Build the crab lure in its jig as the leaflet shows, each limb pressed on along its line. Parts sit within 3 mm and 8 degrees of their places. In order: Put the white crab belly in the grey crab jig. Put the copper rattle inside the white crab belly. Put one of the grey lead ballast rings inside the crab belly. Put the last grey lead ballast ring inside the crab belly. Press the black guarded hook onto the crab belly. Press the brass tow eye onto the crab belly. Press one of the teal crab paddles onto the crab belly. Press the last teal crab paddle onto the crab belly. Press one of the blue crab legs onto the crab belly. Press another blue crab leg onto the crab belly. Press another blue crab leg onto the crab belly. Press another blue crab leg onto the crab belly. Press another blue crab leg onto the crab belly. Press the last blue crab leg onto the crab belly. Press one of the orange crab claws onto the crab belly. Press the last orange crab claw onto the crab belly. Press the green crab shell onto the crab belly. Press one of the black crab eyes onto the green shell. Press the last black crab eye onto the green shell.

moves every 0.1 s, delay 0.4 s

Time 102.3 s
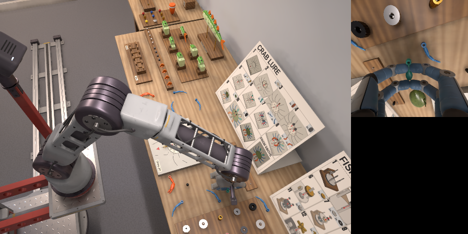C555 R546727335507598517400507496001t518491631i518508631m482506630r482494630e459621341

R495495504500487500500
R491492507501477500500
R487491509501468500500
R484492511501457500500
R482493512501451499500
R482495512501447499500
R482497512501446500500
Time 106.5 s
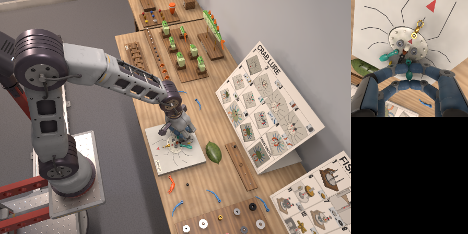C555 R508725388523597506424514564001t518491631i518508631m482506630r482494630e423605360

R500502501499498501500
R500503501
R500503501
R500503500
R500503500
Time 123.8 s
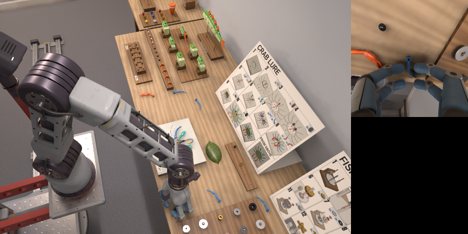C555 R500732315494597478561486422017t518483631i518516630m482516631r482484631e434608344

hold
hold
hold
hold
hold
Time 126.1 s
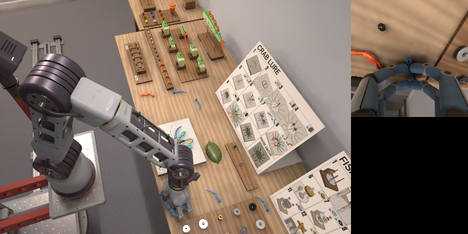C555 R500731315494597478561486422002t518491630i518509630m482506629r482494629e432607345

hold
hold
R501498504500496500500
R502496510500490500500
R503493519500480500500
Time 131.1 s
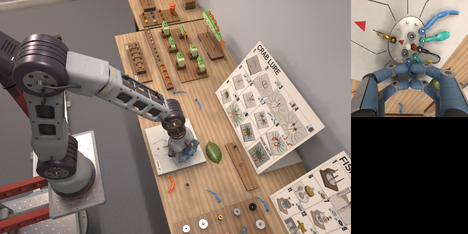C555 R511728365522597496572486568004t518490630i518509631m482507630r482493630e425605356

Ri500495500m500496501r500504501
Ri500495500r500505500
Rt501500500i500499500m500498500
Rt500502498i500495497m500497498r500503498
Rt500503497i500493496m500495497r500505497
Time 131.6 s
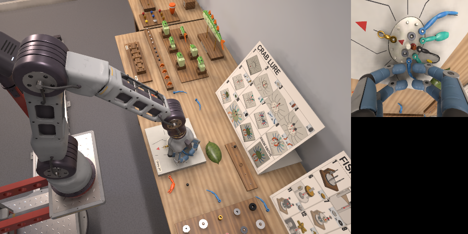C555 R511728365522598497572486568005t518490631i518510631m482509631r482491631e425605356

Ri500494496
Rt500504498
hold
hold
hold
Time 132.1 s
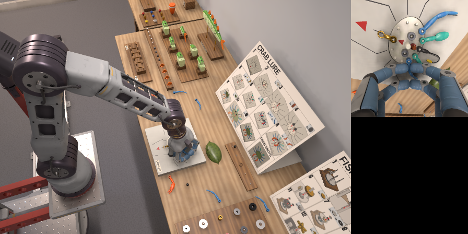C555 R511728365522598497572486568002t518491631i518509631m482506630r482494630e425605356

R500501499
R500502499
R500503499
R501505500
R500500500
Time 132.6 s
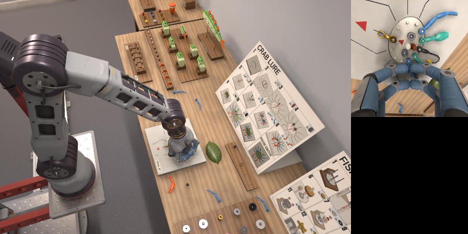C555 R511728365522598497572486568002t518491631i518509631m482506630r482494630e425605356

hold
hold
hold
hold
hold
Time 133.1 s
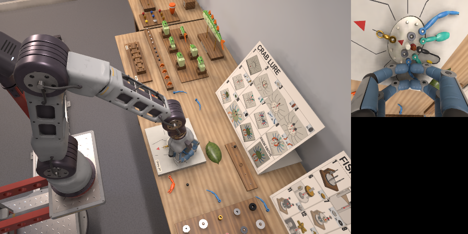C555 R511728365522598497572486568002t518491631i518509630m482506630r482494630e425605356

Ri500495498
Rt500502499i500498499m500498499r500502499
R501499500t500499500i500501500m500501500r500499500
hold
Rm500501500r500499500
Rt500498500i500502500m500503500r500497500
Rt500495500i500506500m500506500r500493500
Ri500505500m500506500
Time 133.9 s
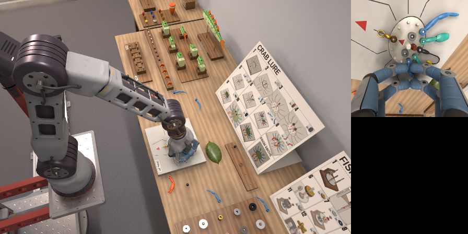C555 R511728365522598497572486568003t518490631i518509630m482507630r482493630e425605356

hold
hold
hold
hold
R500499500
R500496500
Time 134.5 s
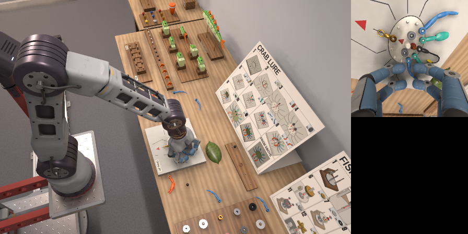C555 R511728365522598497572486568014t518485631i518515630m482514630r482486630e425605356

R500492500
R500489500
R500488500m500501500r500499500
R501491503500501500500t500499499i500502500m500502500r500498500
R502496508499501501500
R506500518498502502500i500501500
R509500528497503504500
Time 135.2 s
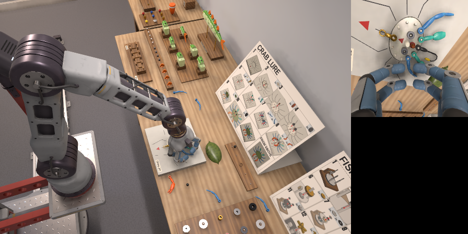C555 R511724365522598497572486568014t518485631i518515630m482514630r482486630e423604356

R513500539497504505500
R516500548496505506500
R518501555496506507500
R519501560496506508500
R520500560496506508500
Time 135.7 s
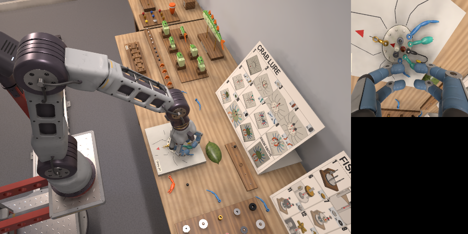C555 R513723374518598493574491566016t518484630i518516630m482516631r482484630e428606360

R520500560496506508500
R519502557496506507500
R517505554496505507500
R514507545497504506500
R511508536498503504500
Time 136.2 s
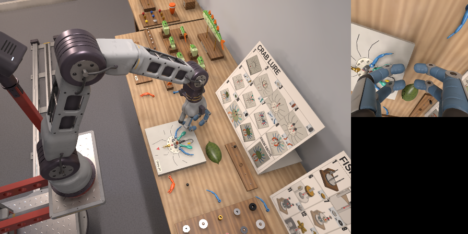C555 R522723402505599484581505558016t518484630i518516630m482516631r482484630e446616377

R508507524499503503500
R505506515
R503504507
hold
hold
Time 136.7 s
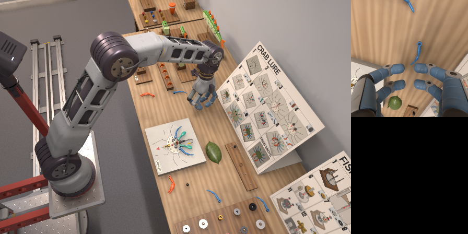C555 R529725424493597479584517551016t518484630i518516630m482516631r482484630e459630391

hold
hold
R500503500500501500500
R500505500
R499507500500501500500
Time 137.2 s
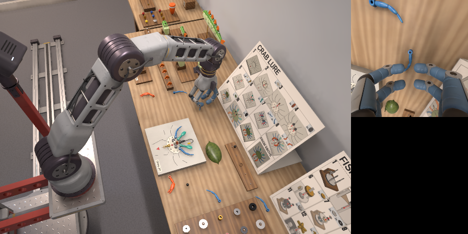C555 R530727427492597479585518550016t518484630i518516630m482516631r482484630e460631392

R499506500500501500500
R499506500500502500500
R499506500
R500506500
R500506500
R500505500
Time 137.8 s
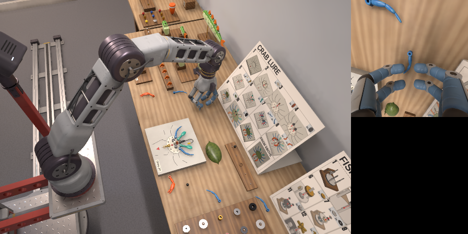C555 R529729427491597479585518549016t518484630i518516630m482516631r482484630e461632393

R500505500
R500505500
R500504500
R500504500
R500505500
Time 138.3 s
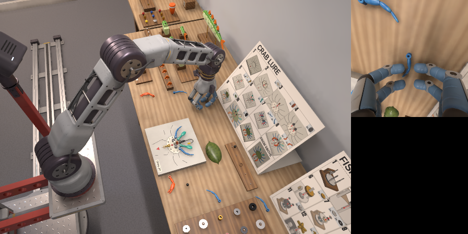C555 R529732427491597479586518548016t518484630i518516630m482516631r482484630e462633393

R500499500
Ri500502502
Ri500502502
R500501500i500501501
hold
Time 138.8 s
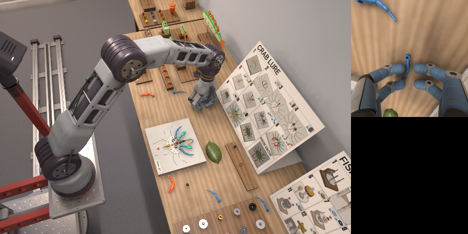C555 R529734427491597479586518548015t518484630i518515628m482516631r482484630e462633393

hold
Rt500503500i500498500m500497500r500503500
Rt500505500i500495500m500495500r500505500
Rm500495500
Rt500503500i500496500m500495500r500505500
Rt500503500i500496500m500495500r500505500
Rt500503500i500496500m500495500r500505500
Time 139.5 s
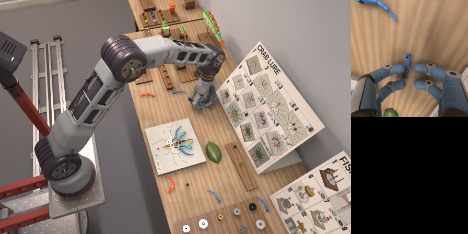C555 R529733427491597479586518548012t518487630i518514630m482514631r482486630e462633393

Rt500503500i500495500m500495500r500505500
Rt500504500i500495500r500504500
Rt500500499i500498499m500498499r500502499
Rt500502497i500495496m500495496r500504496
R499499500
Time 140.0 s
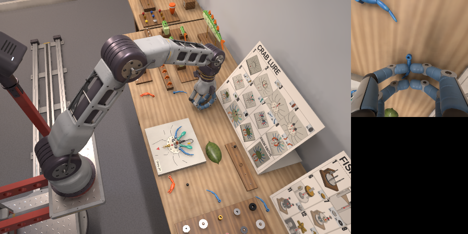C555 R529733427491597479586518548002t518491630i518509631m482507631r482493631e462633393

R499494500t500504498i500494497m500494497r500506497
R500488500
R501483500
R500484500
R500490500
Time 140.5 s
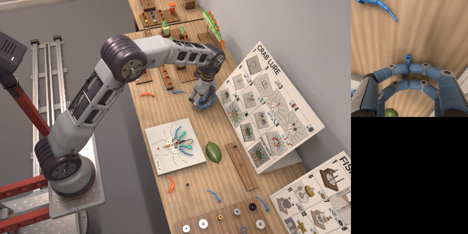C555 R529732427491597479586518548001t518491630i518508630m482506630r482494630e461633393

hold
hold
hold
R497499497500505500500
R494497494500513500500
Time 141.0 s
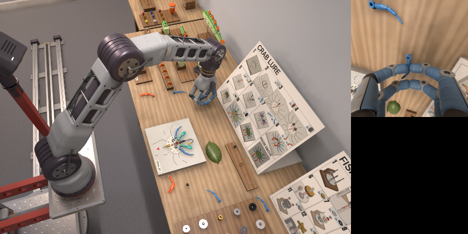C555 R529727427491597479586518548001t518491630i518508631m482506631r482494630e460631392

R489493488500523500500
R485492483500533500500
R480491479499542500500
R477492477499549500500
R475493477499552500500
R475496478499554500500
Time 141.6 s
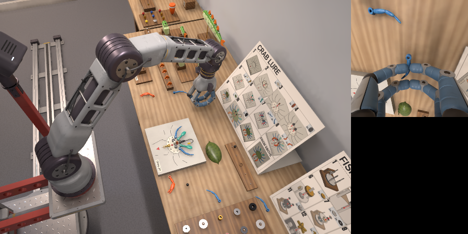C555 R525724423486597482596518521001t518491630i518508631m482506631r482494630e458628389

R475499480499554501500
R476499480499553501500
R477499481499553501500
R478500482499553501500
R479500483499554501500
